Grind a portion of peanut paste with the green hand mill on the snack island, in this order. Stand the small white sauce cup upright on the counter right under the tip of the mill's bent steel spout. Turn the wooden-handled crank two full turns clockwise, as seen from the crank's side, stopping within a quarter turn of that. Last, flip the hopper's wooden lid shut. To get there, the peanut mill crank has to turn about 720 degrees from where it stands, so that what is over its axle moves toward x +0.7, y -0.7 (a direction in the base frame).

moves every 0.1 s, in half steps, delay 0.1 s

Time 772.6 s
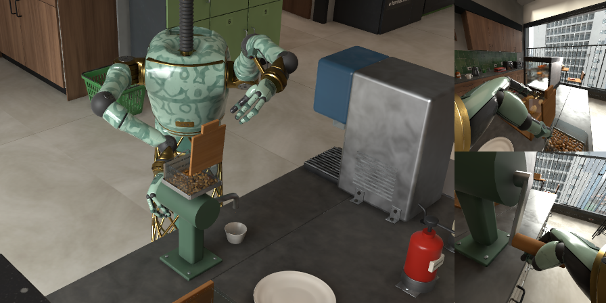C530 R469760615540582459427501432000t511542601i517536603m503541603e422699663 L511670586426562473485525596074t513505604i517420607m504416606e526658675

R531392531
R507386510
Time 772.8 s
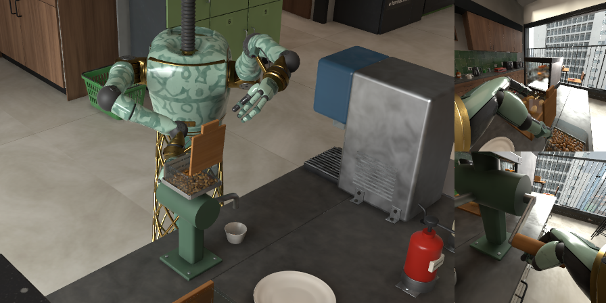C530 R475750621540582458427501432000t511542601i517536603m503541603e425694663 L512669587426561473485525596074t513505604i517420607m504416606e526658675

R487386491 L495504506
R463396469e462456517
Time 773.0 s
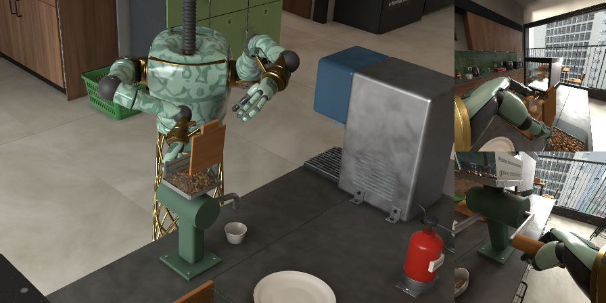C530 R477739622540582459427501432000t511541601i517536603m503541603e425687664 L512669587426561473485525596074t513505604i517420607m504416606e526659674

R444410451e451472517
R427434438
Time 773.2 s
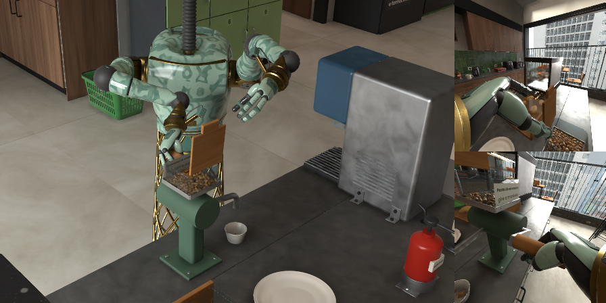C530 R474728619540582459427501432000t511541601i517536603m503541603e421681666 L512669587426561473485525596074t513505604i517420607m504416606e526659674

R414460425 L493504502
R407494421 L492504500
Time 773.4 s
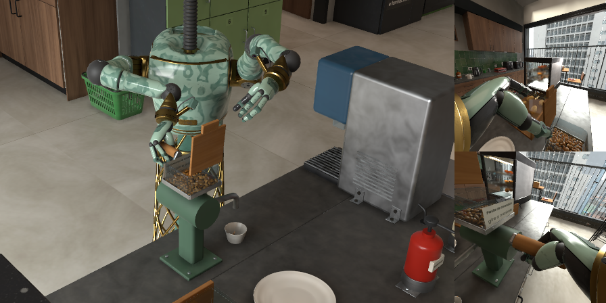C530 R468720613539582458427500432000t511541601i517536603m503541603e415679668 L513669588426561473485525596074t513505604i517420607m504416606e526660673

R407524421
R418556429
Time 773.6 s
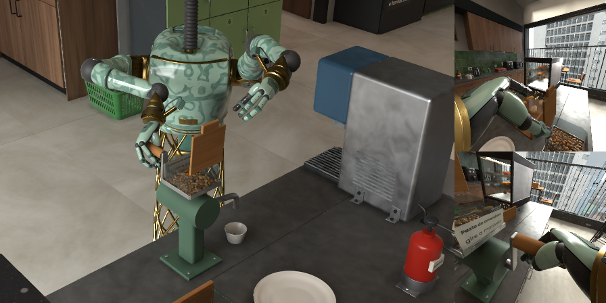C530 R459719605539582458427500432000t511542601i517536603m503541603e410680669 L513669588426561472485525596074t513505604i517420607m504416606e526660673

R433584443 L493502499
R456604462 L499500501
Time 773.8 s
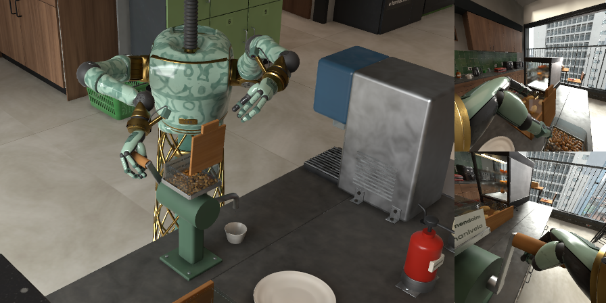C530 R450723597539582458427500432000t511542601i517536603m503541603e408684669 L512670587426561473485525596074t513505604i517420607m504416606e526660673

R480614484
R505612510e511566488 L503498508
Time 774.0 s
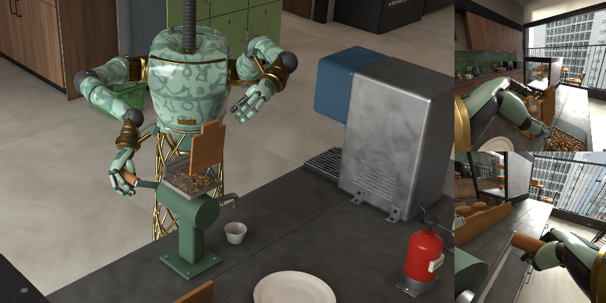C530 R444734592539582459427500432000t511542601i517536603m503541603e408689668 L511670587426562473485525596074t513505604i517420607m504416606e526660673

R525608529e515568492
R550594549
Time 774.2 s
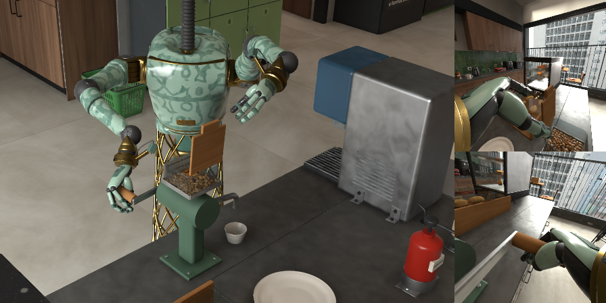C530 R444746592539583459427500432000t511542601i517536603m503541603e408695667 L511670586426562473485525596074t513505604i517420607m504416606e526660673

R568576565 L505498513
R582548576
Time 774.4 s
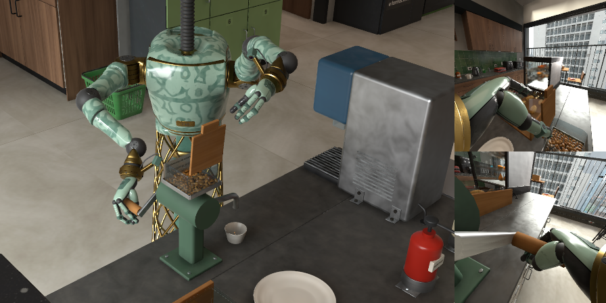C530 R448756596539583459427501432000t511542601i517536603m503541603e410701666 L511670586426562473485525596074t513505604i517420607m504416606e526660673

R591518584
R592486586
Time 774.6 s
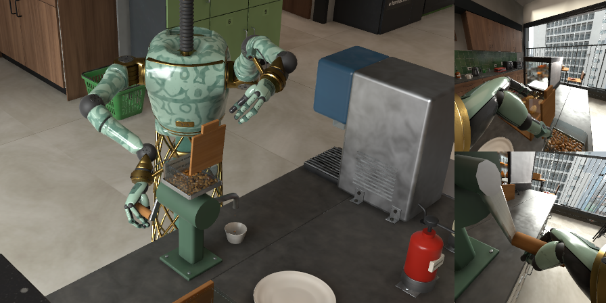C530 R455763602539582459427501432000t511542601i517536603m503541603e413704666 L511670586426562473485525596074t513505604i517420607m504416606e526660674

R588456582i497478484
R573426571e535478492
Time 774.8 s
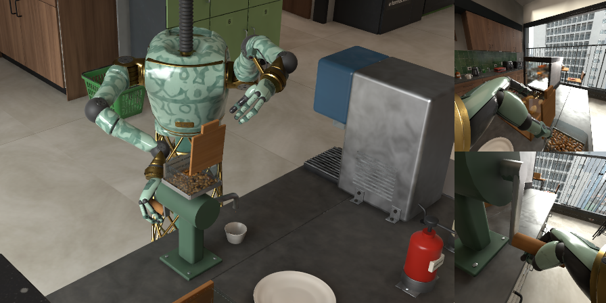C530 R464763611540582459427501432000t511542601i517536603m503541603e418705664 L511670586426562473485525596074t513505604i517420607m504416606e526659674

R556404555
R532392533t508529480i497478485
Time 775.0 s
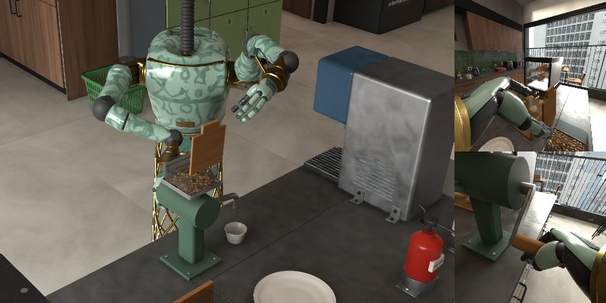C530 R472756618540582459427501432000t511542601i517536603m503541603e422703663 L512669586426561473485525596074t513505604i517420607m504416606e526658675

R510388512
R487388491 L496504507
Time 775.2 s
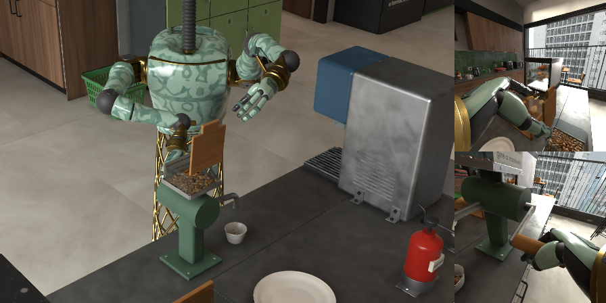C530 R477745622539582458427501432000t511542601i517536603m503541603e423697663 L512669587426561473485525596074t513505604i517420607m504416606e526658674

R465394473e468454511
R445410454
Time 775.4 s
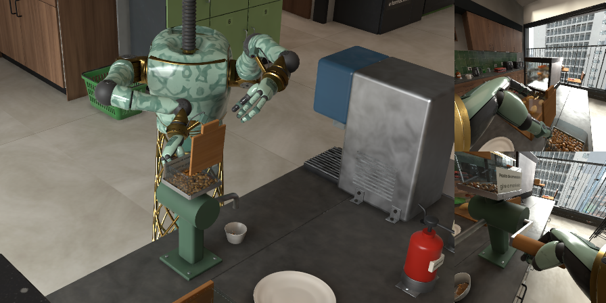C530 R476733621540582458427501432000t511542601i517536603m503541603e422690664 L512669587426561473485525596074t513505604i517420607m504416606e526659674

R431432442
R430460443
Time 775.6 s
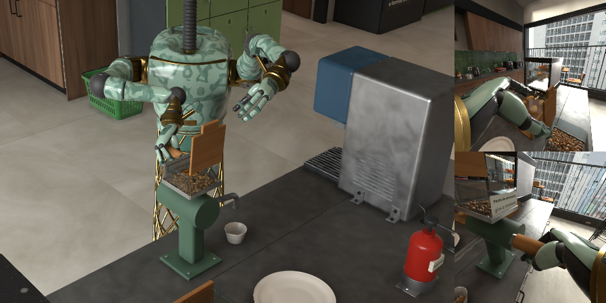C530 R471724616539582458427500432000t511542601i517536603m503541603e417687665 L513669587426561473485525596074t513505604i517420607m504416606e526659674

R437482450 L492504500
R458494469 L492502500
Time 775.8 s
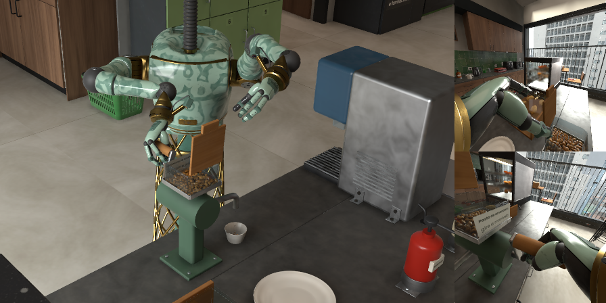C530 R465719610539582458427500432000t511542601i517536603m503541603e412685667 L513669588426561473485525596074t513505604i517420607m504416606e526659674

hold
L496502504
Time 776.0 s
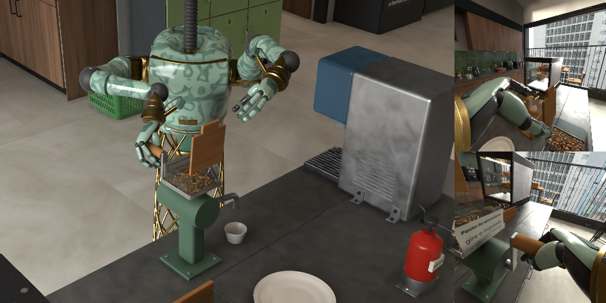C530 R461718607539582458427500432000t511542601i517535603m503541603e410685668 L512670587426561473485525596074t513505604i517420607m504416606e526660673

hold
hold
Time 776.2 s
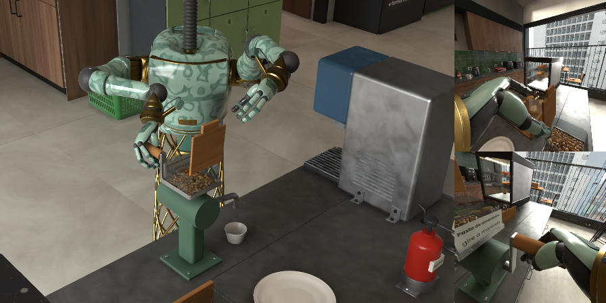C530 R460718606539582458427500432000t511542601i517535603m503541603e410685668 L512670587426561473485525596074t513505604i517420607m504416606e526660673

R497500503
hold
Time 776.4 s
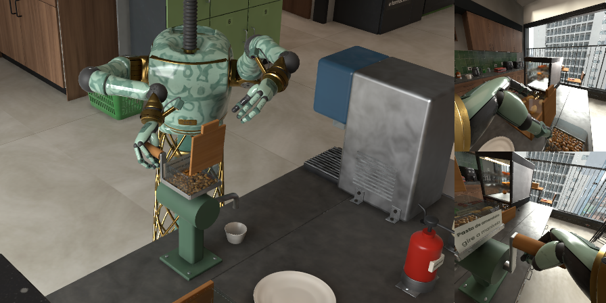C530 R460718606539582458427500432000t511542601i517535603m503541603e410685668 L512670587426561473485525596074t513505604i517420607m504416606e526660673

hold
R494500503500500500500
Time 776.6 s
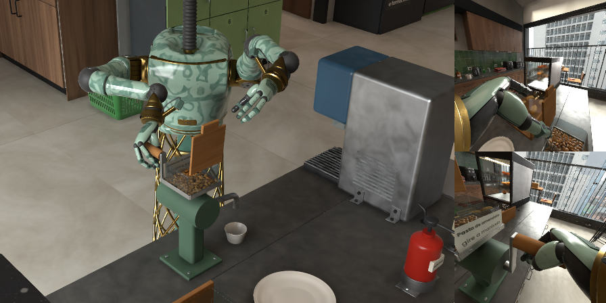C530 R460718606539582458427500432000t511542601i517535603m503541603e411685668 L512670587426561473485525596074t513505604i517420607m504416606e526660673

L497500506
R499500504
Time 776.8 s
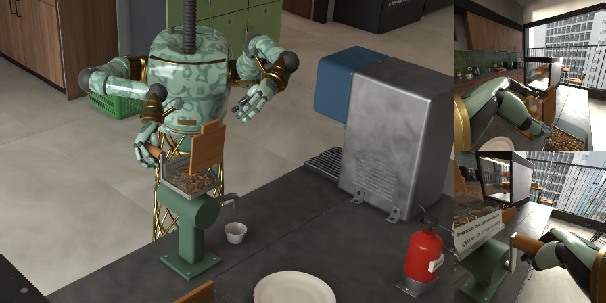C530 R460718606539582458427500432000t511542601i517535603m503541603e411685668 L512670587426561473485525596074t513505604i517420607m504416606e526660673

hold
Rt507528479i498478485m501490495 L496500507
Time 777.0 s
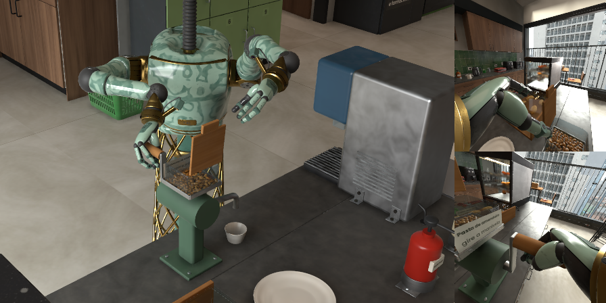C530 R460718606539582458427500432000t511542601i517536603m503541603e411685668 L512670587426561473485525596074t513505604i517420607m504416606e526660673

hold
Rt506528479i499478486m500490495
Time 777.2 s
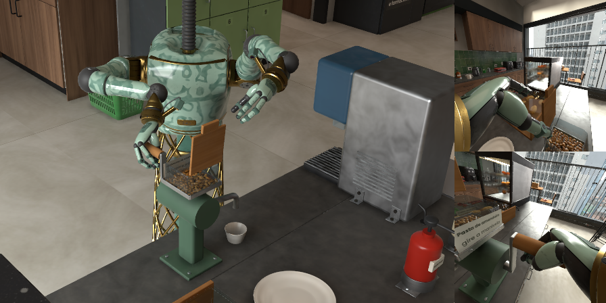C530 R460718606539582458427500432000t511542601i517536603m503541603e411685667 L512670587426561473485525596074t513505604i517420607m504416606e526659673

hold
Rt505528478i500478486m498490495
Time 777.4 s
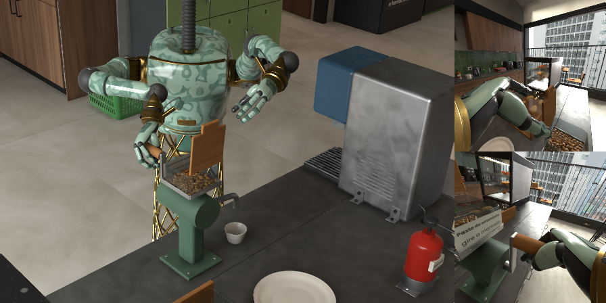C530 R460718606539582458427500432000t511541601i517536603m505542604e411685667 L512670587426561473485525596074t513505604i517420607m504416606e526659673

hold
Rt505527478i501479486m496491494
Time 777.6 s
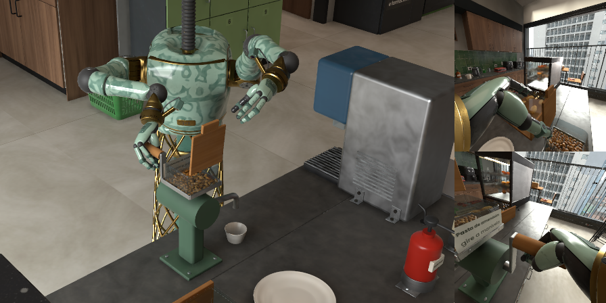C530 R460718606539582458427500432000t511541600i517536603m508543605e411685667 L512670586426561473485525596074t513505604i517420607m504416606e526659674

Rt502513489i504490495m495496498 L490508505
Rt498497497i505503501m499503502 L476524494
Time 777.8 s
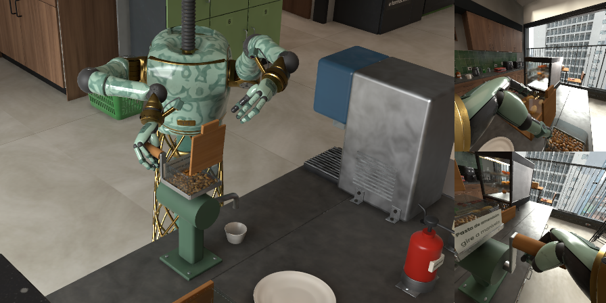C530 R460718606539582458427500432000t510542600i516535603m506544605e411685667 L512670586426561473485525596074t513505604i517420607m504416606e526659674

Rt500495499i506507503m504503503 L464538486
Rt500494500i506507503m505504502 L461542483
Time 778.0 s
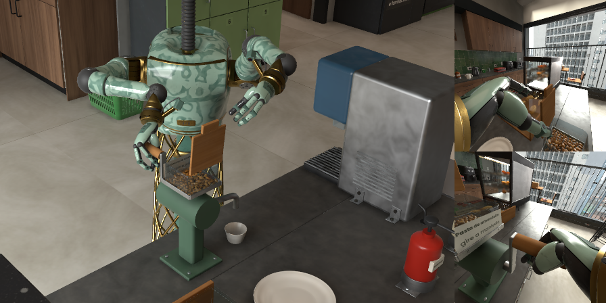C530 R460718606539582458427500432000t507541597i516534602m502546606e411685668 L509672585426562473485525596074t513505604i517420607m504416606e525660673

Rt500493501i503506502m503504500 L459536492499502501500
Rt501489502i500509502m501507499 L454530506499504501500
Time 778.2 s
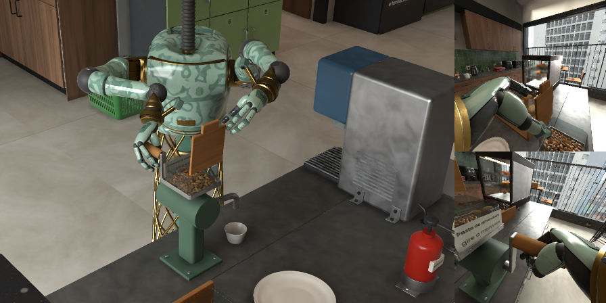C530 R460718606539582458427500432000t508538597i521539604m506548608e411685668 L505676582426562473485525596074t513505604i517420607m504416606e523663671

R500500503t502480504i497523501m500515499 L454520526499506504500
Rt503475504i499528501m498518499 L458510543499512504500
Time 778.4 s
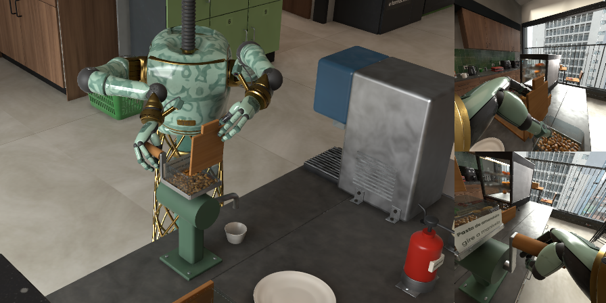C530 R460718606539582458427500432001t508533598i521543605m507551607e411685668 L500680582425561474487525596074t513505604i517420607m504416606e521663671

R489498515t503476504i499526501m498518500 L459510552499516507500i501496498
R469494531t502483502i499516500m497514499 L462518552500518508500i501496498
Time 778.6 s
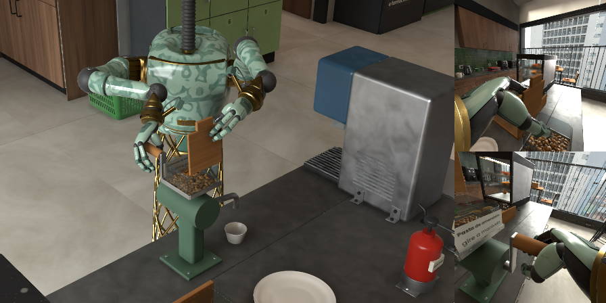C530 R460718606539582458427500432029t509519601i520560607m506562607e411685668 L495681586423559476490525596074t513505604i517419607m504416606e519660673

R448492547 L465528549497518509500i501495497e496498502
R434490559t501497501i499503499 L468538544497520509500e500508492
